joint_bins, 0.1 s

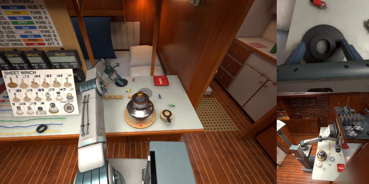R joints 73 72 -16 34 -20 71 -90, 93 -745 24, -54 -19 -82, -31 95 -1, 81. Torso joints 556. Base. Head -89 43. Camera -75 67 653, 2 -73 -68, -100 -2 0

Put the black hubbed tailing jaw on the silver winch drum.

128 128 128 127 128 128 128 64 128 128 128 128 128 128
